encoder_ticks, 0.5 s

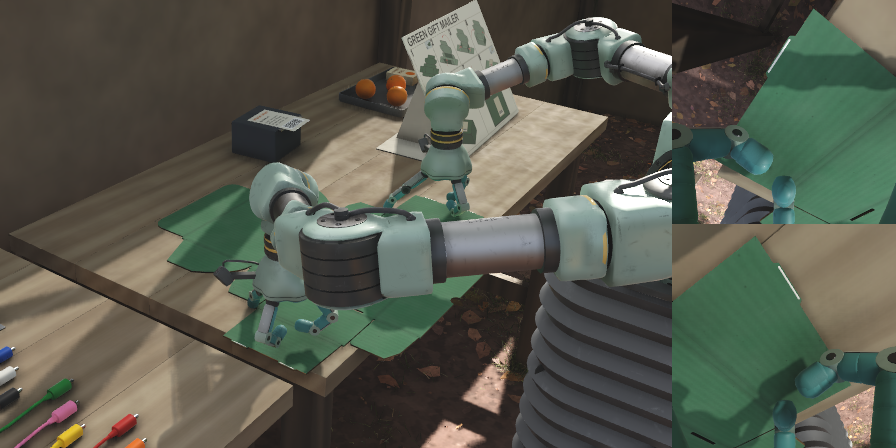R joints 90 37 -109 88 -114 90 -2, 522 -242 782, -8 -4 -100, -90 -43 9, 84, tips 0 -112 126, 17 9 108, -16 10 108. L joints 82 42 -96 87 -125 101 -10, 523 273 782, -8 4 -100, 90 -42 -9, 84, tips 0 112 126, 16 -9 108, -16 -10 109. Torso joints 297. Base. Camera -67 1107 1539, 46 -75 -48, -84 -55 5
3069,2474,810,3051,749,3076,2025,84,0,-112,126,17,9,108,-16,10,108,2979,2526,960,3042,624,3191,1937,84,0,112,126,16,-9,108,-16,-10,109,297,0,0,2048

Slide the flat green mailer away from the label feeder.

3075,2557,798,3200,712,3073,2096,82,0,-109,127,17,9,108,-16,10,108,2966,2564,962,3199,597,3205,2048,82,0,110,128,16,-10,108,-17,-9,108,297,0,0,2048
